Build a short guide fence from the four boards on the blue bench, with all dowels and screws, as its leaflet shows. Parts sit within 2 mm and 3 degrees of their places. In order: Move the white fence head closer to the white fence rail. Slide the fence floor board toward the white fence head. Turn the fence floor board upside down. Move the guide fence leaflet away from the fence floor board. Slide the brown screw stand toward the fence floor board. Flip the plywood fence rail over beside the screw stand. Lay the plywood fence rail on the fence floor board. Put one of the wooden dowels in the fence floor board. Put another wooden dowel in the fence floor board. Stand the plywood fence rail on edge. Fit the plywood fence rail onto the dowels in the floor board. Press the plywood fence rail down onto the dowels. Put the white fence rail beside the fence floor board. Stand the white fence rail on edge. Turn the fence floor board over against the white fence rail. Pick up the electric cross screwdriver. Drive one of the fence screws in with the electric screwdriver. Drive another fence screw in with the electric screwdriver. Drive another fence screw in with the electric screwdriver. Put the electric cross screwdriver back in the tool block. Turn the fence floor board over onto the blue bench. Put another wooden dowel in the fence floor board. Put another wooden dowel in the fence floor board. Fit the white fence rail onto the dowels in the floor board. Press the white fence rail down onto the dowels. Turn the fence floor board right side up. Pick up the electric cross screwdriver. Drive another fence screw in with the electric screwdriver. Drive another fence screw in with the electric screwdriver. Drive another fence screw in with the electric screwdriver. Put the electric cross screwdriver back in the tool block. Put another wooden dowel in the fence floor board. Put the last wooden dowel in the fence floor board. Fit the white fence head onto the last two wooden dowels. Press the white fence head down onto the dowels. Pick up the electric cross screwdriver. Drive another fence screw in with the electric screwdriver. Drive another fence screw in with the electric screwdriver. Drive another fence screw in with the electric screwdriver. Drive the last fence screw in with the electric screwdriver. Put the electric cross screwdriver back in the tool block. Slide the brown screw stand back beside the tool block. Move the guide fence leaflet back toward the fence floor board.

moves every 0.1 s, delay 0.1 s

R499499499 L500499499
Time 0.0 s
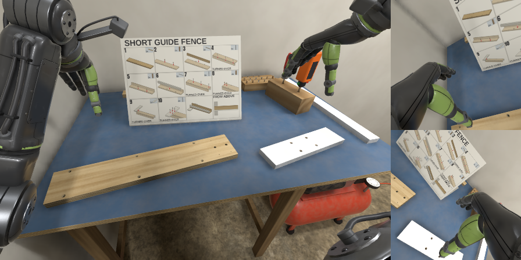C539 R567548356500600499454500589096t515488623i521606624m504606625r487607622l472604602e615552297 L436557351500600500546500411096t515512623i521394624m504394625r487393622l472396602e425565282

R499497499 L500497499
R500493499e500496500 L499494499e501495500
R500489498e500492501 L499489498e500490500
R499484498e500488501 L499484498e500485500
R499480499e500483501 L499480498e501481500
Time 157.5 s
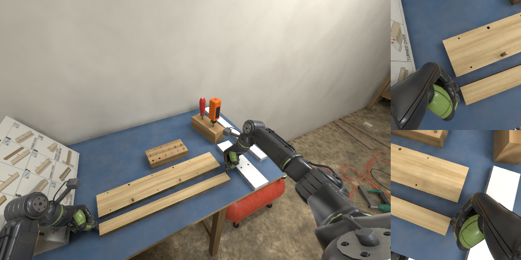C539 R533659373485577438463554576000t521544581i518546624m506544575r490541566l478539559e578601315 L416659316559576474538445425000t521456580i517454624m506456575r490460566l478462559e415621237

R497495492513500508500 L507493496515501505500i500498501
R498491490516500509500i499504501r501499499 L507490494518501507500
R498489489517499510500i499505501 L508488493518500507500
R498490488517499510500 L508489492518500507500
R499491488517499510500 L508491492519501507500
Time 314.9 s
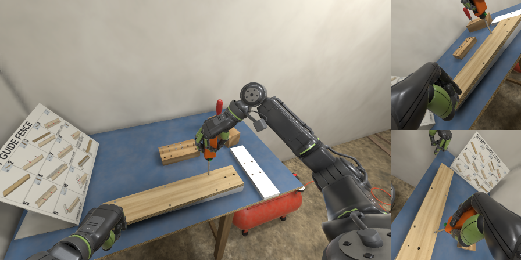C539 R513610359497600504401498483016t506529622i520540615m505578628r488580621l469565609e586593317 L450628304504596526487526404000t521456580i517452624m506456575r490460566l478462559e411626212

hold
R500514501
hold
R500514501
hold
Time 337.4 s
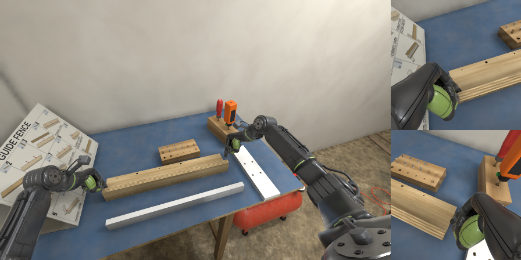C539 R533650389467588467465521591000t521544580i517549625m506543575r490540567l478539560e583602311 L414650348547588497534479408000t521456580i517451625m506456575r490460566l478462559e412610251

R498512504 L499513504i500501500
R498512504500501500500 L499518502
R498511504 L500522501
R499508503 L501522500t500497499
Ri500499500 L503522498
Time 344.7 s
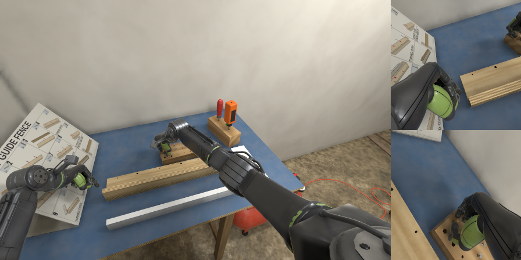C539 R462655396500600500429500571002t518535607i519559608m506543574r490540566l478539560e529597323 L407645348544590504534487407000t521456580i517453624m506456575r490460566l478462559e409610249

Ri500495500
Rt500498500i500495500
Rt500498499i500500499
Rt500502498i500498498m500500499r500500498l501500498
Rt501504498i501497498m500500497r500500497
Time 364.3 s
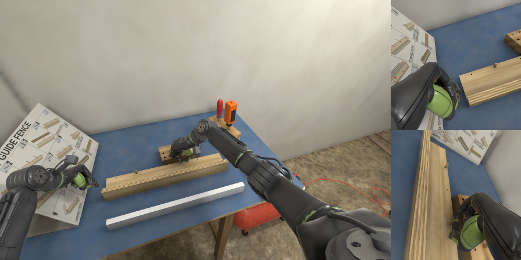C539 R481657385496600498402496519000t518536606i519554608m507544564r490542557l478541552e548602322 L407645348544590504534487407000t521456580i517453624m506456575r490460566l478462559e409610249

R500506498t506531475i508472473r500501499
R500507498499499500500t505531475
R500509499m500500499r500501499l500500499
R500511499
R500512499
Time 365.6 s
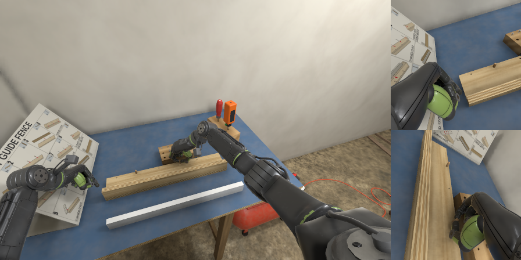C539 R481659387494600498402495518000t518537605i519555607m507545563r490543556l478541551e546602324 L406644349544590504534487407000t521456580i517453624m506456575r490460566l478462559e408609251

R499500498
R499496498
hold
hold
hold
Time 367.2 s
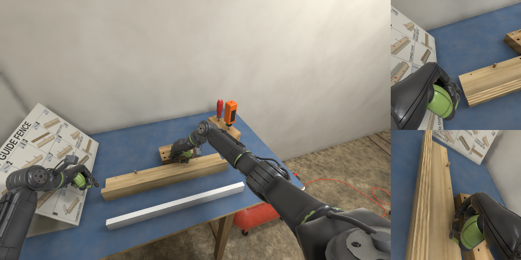C539 R481659385495600498402496518001t517536606i518559609m507545563r490543556l478541551e547602322 L407645348544590504534487407000t521456580i517453624m506456575r490460566l478462559e409610249

Rt500496500m500500506r500498506l501498506
R500497500m500500506r500500504
R500491500t500501500i500501500m500500505l500500503
R500483499m500499504r500500502l500500502
R501475498i500499500r500500502l500500502
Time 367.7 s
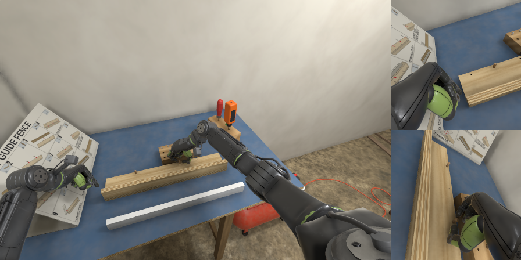C539 R481658385495600498402496518010t518529606i518564608m507544572r490542563l479539557e548602322 L407645348544590504534487407000t521456580i517453624m506456575r490460566l478462559e409610249

R500470498
R500463498r500499501
R500461498r500499501
R500474498
R500490499
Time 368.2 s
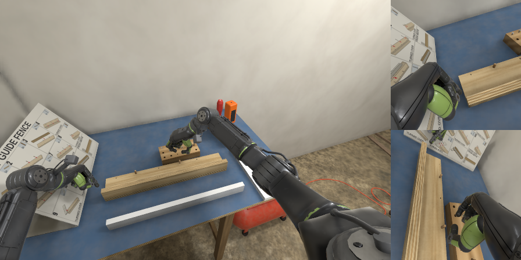C539 R481641385495600498402496518009t518530606i518564608m507543574r490541565l478539559e552599324 L407645348544590504534487407000t521456580i517453624m506456575r490460566l478462559e409610249

R500498499500500500500
hold
hold
Rt500497504i499504506m499500504r500499501
Rt500486514i499517515m498505523r500498513l501498506
Rt502470518i501532517m497528544r498509538l501500526
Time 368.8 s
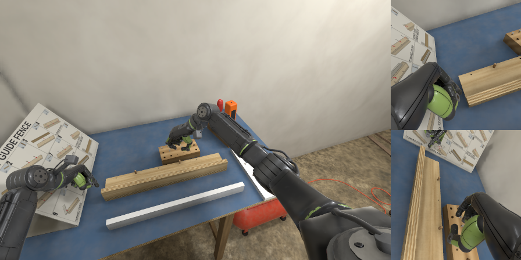C539 R482639385495600498402496518009t518530607i517565609m506543574r490540566l478539559e552598324 L407645348544590504534487407000t521456580i517453624m506456575r490460566l478462559e409610249

Rt499465513i503535510m499552545r497539554l497523546
Rt498471503i503522501m501554529r497565542l492558539
R500499498t496484498i503510498m499539509r499552520l492563518
Rt498493498m499519500r500533501l496541499
Ri501502500r500513498l500517494
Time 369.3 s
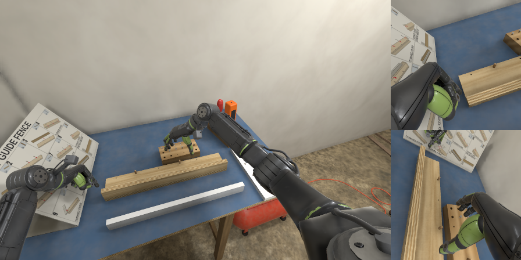C539 R482639385495600498402496518096t516490624i520604624m505598626r487594624l472587609e552598324 L407645348544590504534487407000t521456580i517453624m506456575r490460566l478462559e409610249

Rm500503500l500506497
R500498498t500511502i500492502m500493501r500496499l500495503
R501492490500501500500t500518501i500484501m500487500r500489499l500491504e509500500
R501487481500503500500t500516501r500489500l501492504
R502490476500509499500t500512500i500490500m500489500r500489500l501494503
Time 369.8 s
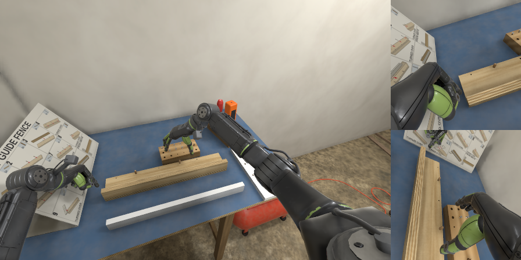C539 R482638384495600498402496519087t515497624i521598626m504599626r487600622l472597606e554598324 L407645348544590504534487407000t521456580i517453624m506456575r490460566l478462559e409610249

R502495473500514499500t500513500i500488500m500488500r500488500l500484502
R501498472500516499500t500514500i500487500m500488500r500489500l500490502
R501499472500517500500i500489500m500488500r500488500l500488500
R501499472500517500500t500503500i500495500m500493500r500489500l500497500
R501499472499517499500t500502500i500496500m500495500r500495500l500496500
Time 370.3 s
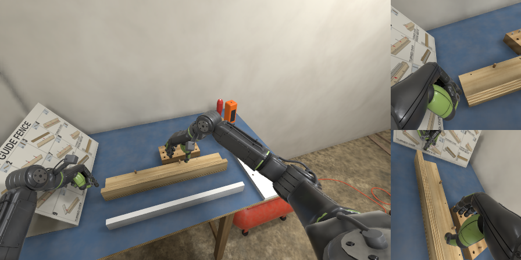C539 R483635370496600499409497542048t515517624i521578625m504581625r487583622l472582609e566603318 L407644348544590504534487407000t521456580i517453624m506456575r490460566l478462559e409609249

R501499472499517499500t500503500m500499500r500496500l500498500
R501500472500517499500t502523495i500487498m500494499
R501499472500517499500t500509498i500494499m500497499
R501499472499517499500t499496500i500502500m500498500
R501499473499517499500i500507501
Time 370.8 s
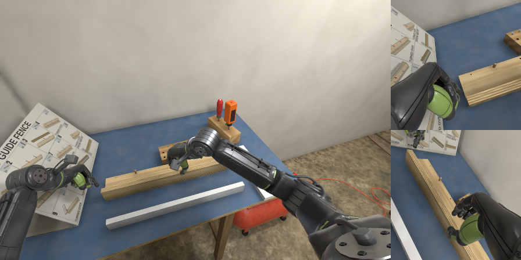C539 R484635356498600500427498569024t516532622i521567624m504574625r487575622l472577609e570609312 L407644348544590504534487407000t521456580i517453624m506456575r490460566l478462559e409609249

R501500473500517499500
R501500473500517499500
R502502473500516499500
R502511474500513499500
R501521477500509499500
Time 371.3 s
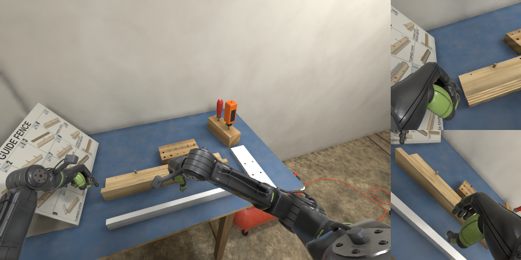C539 R485635342499600500453499588040t514520624i521574625m504574625r487575622l472577609e566616305 L407644348544590504534487407000t521456580i517453624m506456575r490460566l478462559e409609249

R501525483
R500522489
R501513495
hold
R500499499
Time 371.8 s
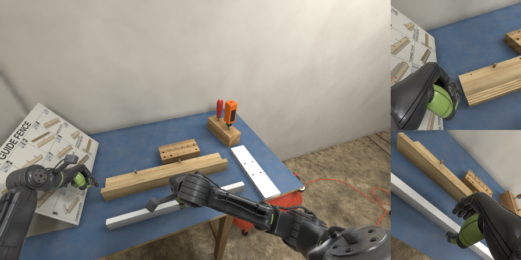C539 R485646334500600500460500592040t514519624i521574625m504574625r487575622l472577609e567621298 L407644348544590504534487407000t521456580i517453624m506456575r490460566l478462559e409609250

hold
R500500499
R500506501
R500513503
R499515503
R499513501500499500500
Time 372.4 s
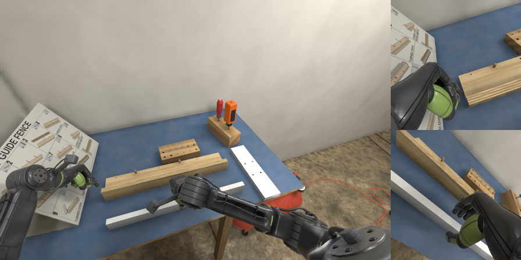C539 R485650335500600500460500592040t514519624i521574625m504574625r487575622l472577609e568622298 L407644348544590504534487407000t521456580i517453624m506456575r490460566l478462559e409609250

R500510500
R501508500
hold
R500501499
R500499499
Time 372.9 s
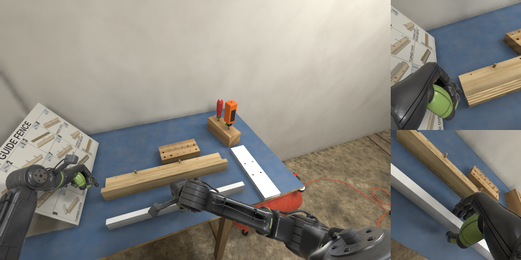C539 R485655336500600500459500591040t514519624i521574625m504574625r487575622l472577609e568622296 L407644348544590504534487407000t521456580i517453624m506456575r490460566l478462559e409609249

hold
Rt501505500i500495500m500495500r500495500l500495500
hold
Rm500495500r500495500l500495500
Rt500503500i500495500m500495500r500495500l500495500
Rt500503500i500495500m500495500r500495500l500495500
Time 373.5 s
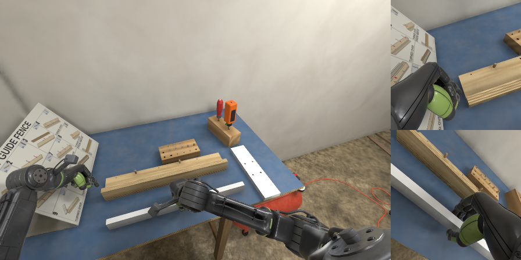C539 R485655336500600500459500591031t515524624i521570625m504570625r487570622l472572609e568622296 L407644348544590504534487407000t521456580i517453624m506456575r490460566l478462559e409609249

Rm500495500r500494500l500495500
Rt500503500i500495500m500495500r500494500l500495500
Rt500503500i500495500m500495500r500494500l500495500
Rt500503500i500495500m500495500r500494500l500494500
Rt500503500i500501500m500495500r500494500l500494500
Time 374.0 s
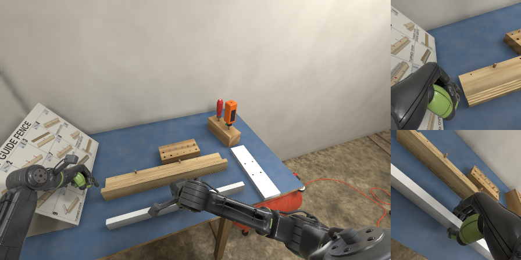C539 R485655336500600500459500591020t515527624i521563626m504562625r487562622l472564609e568622296 L407644348544590504534487407000t521456580i517453624m506456575r490460566l478462559e409609249

Rt500504500i500502500m500495500r500494500l500494500
Rt500501501m500499500r500494500l500494500
Rt502521493i499486496m501494497r501496498l501498500
Rt505542478i499474489m501489493r501495498
Rt509554462i499468483m501484490
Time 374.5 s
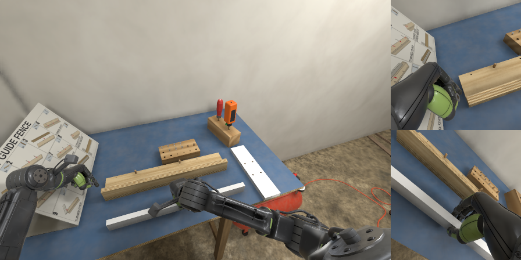C539 R485655336500600500459500591015t515530625i521561625m504558626r487556623l472556609e568622296 L407644348544590504534487407000t521456580i517453624m506456575r490460566l478462559e409609249

Rt508552463i500470484m501484491r501491496
Rt508551464i501468483m501482491r501490495l500498500
Rm500481491
Rm498481490
Rr502491496
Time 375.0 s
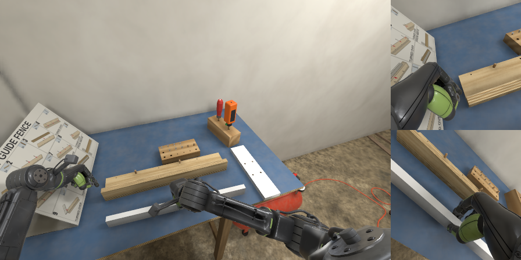C539 R485655336500600500459500591011t518534623i521560625m507558625r487555622l473555609e568622296 L407644348544590504534487407000t521456580i517453624m506456575r490460566l478462559e409609249

R500495499
R501490499t505550464i498467482m505484491
R500482499
R500478499t502550465i498465481r501495498
R500483499
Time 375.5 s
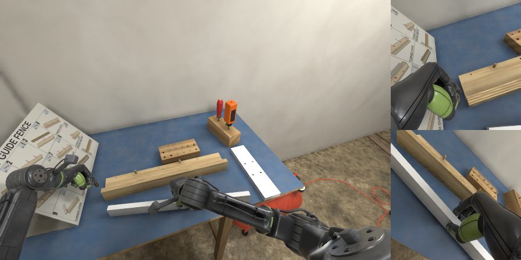C539 R485651335500600500459500591010t522534623i521561626m504556625r488552620l473555609e568622297 L407644348544590504534487407000t521456580i517453624m506456575r490460566l478462559e409609249

R500492499
R500497499e500497503
Rt499549465m499484491
hold
hold
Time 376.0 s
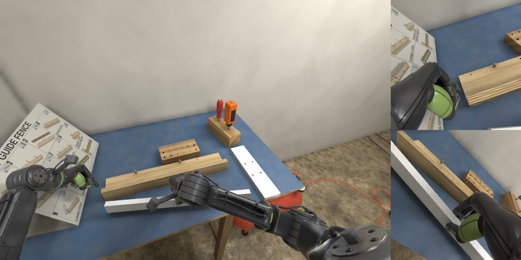C539 R485648335500600500459500591010t522534623i521561626m505556625r488552621l473555609e567621299 L407645348544590504534487407000t521456580i517453624m506456575r490460566l478462559e409609249

hold
R498486503t499549466i498464480m504484491
R495474510
R490472523500498500500
R485479535500495500500
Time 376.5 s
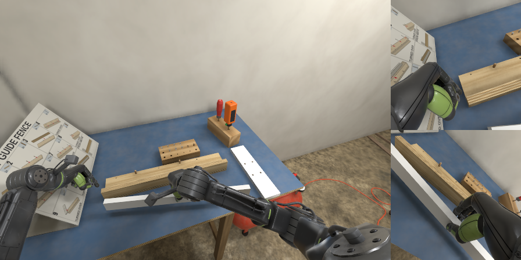C539 R484643338500600500459500591010t521534623i521561626m505557625r488553621l473555609e565620301 L407645348544590504534487407000t521456580i517453624m506456575r490460566l478462559e409610249

R482486543500493500500
R481491546500493500500
R481494547500493500500t497549466m499483491
R480495547501492501500
R480495547501492501500
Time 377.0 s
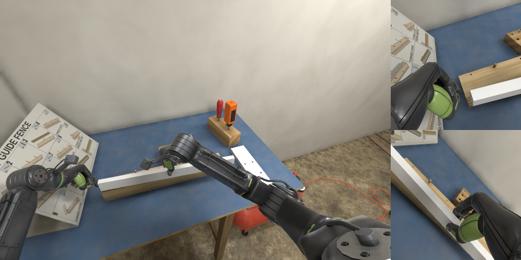C539 R474637360501600499449501586010t521534623i521561626m506557625r488553621l473555609e554612313 L407645348544590504534487407000t521456580i517453624m506456575r490460566l478462559e409609249

R482498544501492501500
R488508530501495500500
R494518514501498500500
R499519503
R501514499
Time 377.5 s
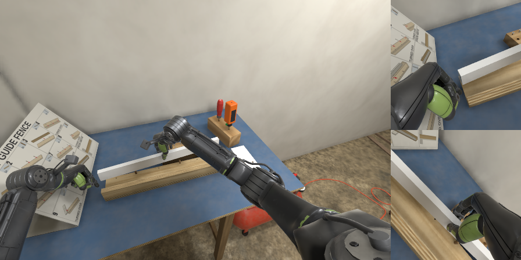C539 R466640379500600499439501580010t519534623i521561626m506557626r488554622l473555609e544606319 L407645348544590504534487407000t521456580i517453624m506456575r490460566l478462559e409610249

R501507498
hold
hold
R500500501504506501500
R501501502507511501500e499505496
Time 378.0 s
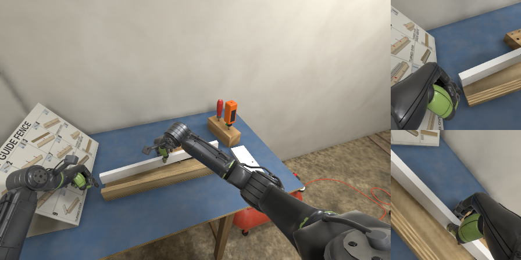C539 R466645379500600500439500580010t519534623i521561626m506557626r488554622l473555609e544607318 L407645348544590504534487407000t521456580i517453624m506456575r490460566l478462559e409610249

R501500500505508500500
hold
hold
R500498499
hold
R501500499501501500500
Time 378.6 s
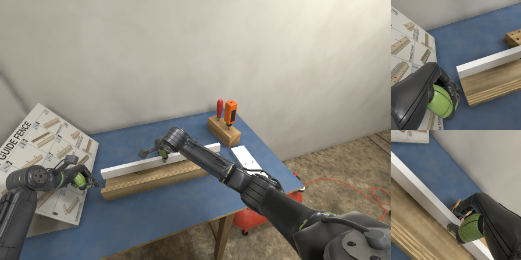C539 R466645380500600506448495585010t519534623i521561626m506558626r488555622l473555609e544609316 L407645348544590504534487407000t521456580i517453624m506456575r490460566l478462559e409610249

R501502499
R501503498
R501502499500501500500
R501502499
R500503499
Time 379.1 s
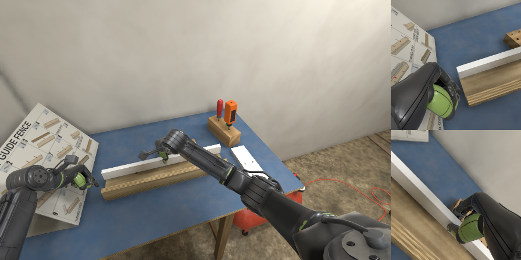C539 R466647380500600507449494586010t519534623i521560626m506557626r488554622l473555609e544610316 L407644348544590504534487407000t521456580i517453624m506456575r490460566l478462559e409610249

R500505499
R500506499
R501508499
R501510499
hold
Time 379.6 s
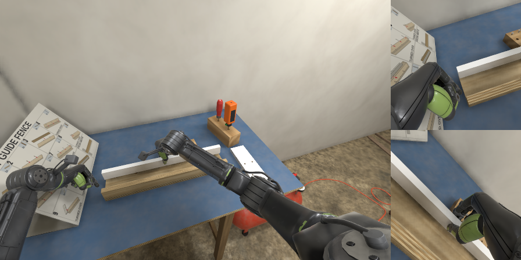C539 R466648381499600508450493586010t519533623i521560625m506557625r488554622l473555609e543610316 L407644348544590504534487407000t521456580i517453624m506456575r490460566l478462559e409609250

hold
R500504499
R500500499t499542477i498473487m499486493r501494498
R500499499t497515495i499490497m499495498r500498499
Rt500499500i500501500m500501500r500501500l500501500
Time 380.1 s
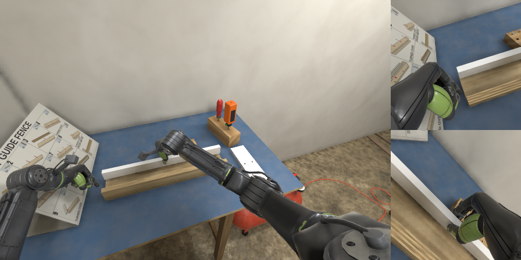C539 R466648381500600507450494586011t519533623i521560625m506557625r488554622l473555609e543610316 L407645348544590504534487407000t521456580i517453624m506456575r490460566l478462559e409609250

Rt500497500i500503500m501503500r500504500l500504500
R500500498t500496499i500505500m501505500r500506500l500506500
Rt498490500i500512500m500514500r500515500l500513500
Rt497491501m499511500r500512500l500510500
Rt497495501i500505500r500510500l500509500
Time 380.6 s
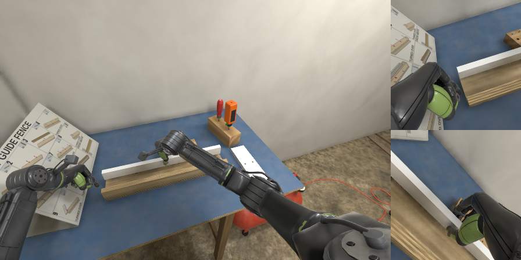C539 R466648380500600507450494586023t519527623i521566626m506563626r488561622l473561609e543610316 L407645348544590504534487407000t521456580i517453624m506456575r490460566l478462559e409610249

Rt498500501l500507500
Ri500498500m499500500
R501497499
R501491499t499501500
R500483499
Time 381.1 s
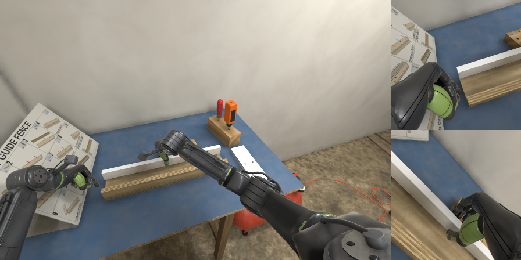C539 R466648380500600507450494586033t516523625i521571626m504571626r488571622l473573609e543610316 L407645348544590504534487407000t521456580i517453624m506456575r490460566l478462559e409610249

R500474499
R500470499
R501479499
hold
hold
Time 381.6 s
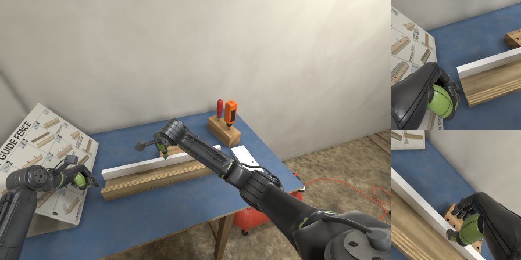C539 R466636380500600507450494586033t515523625i521571626m504571626r488571622l473573609e543607318 L407644348544590504534487407000t521456580i517453624m506456575r490460566l478462559e409610249

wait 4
R501499499
hold
hold
Rt504502500i500504500m500501500
Rt528514498i501522500m500512503r499505501l500501500
Rt548535486i503546492m500543501r498525502l497510499
Rt548553469i505563475m500564490r497544496l492525494
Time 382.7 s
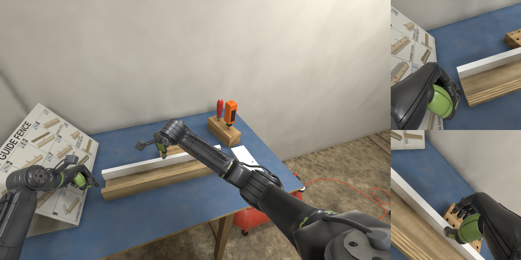C539 R466637380500600507450494586036t531529625i522583626m504577627r488574622l473574609e543607318 L407645348544590504534487407000t521456580i517453624m506456575r490460566l478462559e409610249

Rt523562456i504549474m501563478r496557483l490536486
Rt496551461i502525483m501538480r497545479l492534482
Rt487530477i501508492l495526482
Rt490511493i499498502m500502498r499508493
Rt497494505i494478517m499477514r500493505l499504496
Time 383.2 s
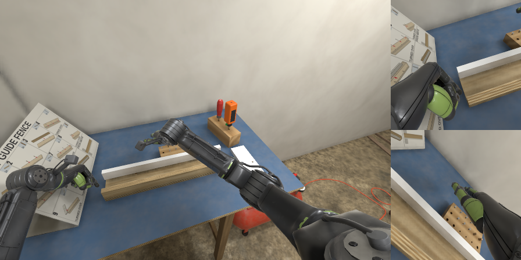C539 R466637380500600507450494586028t561601575i526640601m505647608r483638604l461619589e543607318 L407645348544590504534487407000t521456580i517453624m506456575r490460566l478462559e409610249

Rt494479513i491445528m499430514r502456517l501480513
Rt483465512i492420521m501404481r505414498l510438512
Rt470455502i497429507m502422454r506414462l515422484
Rt470461494i500458497m503464454r505446451l514441460
Rt481476493l509476464
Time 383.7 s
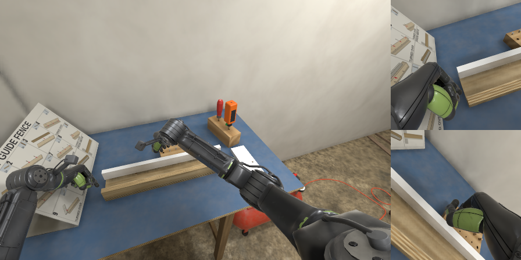C539 R466637380500600507450494586000t538563587i517557627m505546588r489546591l471548590e543607318 L407645348544590504534487407000t521456580i517453624m506456575r490460566l478462559e409610249

Rt489488498m500499492l504497484
Rt496497498i500498499r501499494l501500494
R505499500501500501500t497497498i500498500r500500495 L501493501
R513498502501502503500 L503482504
R522497505501504505500t499499499 L507477507502500502500
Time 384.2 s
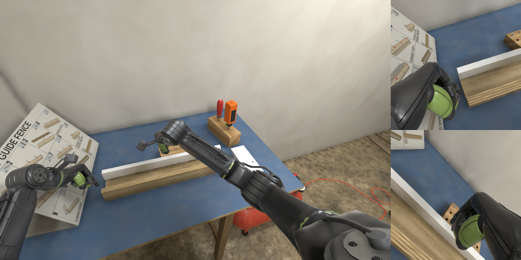C539 R468637380499600508450493586000t522545581i517548625m506543574r490540567l478539561e544607318 L407643348544590504534487407000t521456580i517453624m506456575r490460566l478462559e409609249

R528497507502505507500 L510479511505501507500
R532497508503505508500 L512485513507501510500
R533497508503505509500 L513490514509501512500
R533496507503505509500e531502492 L513494513510500513500
R532497507503506508500 L512494513510500513500
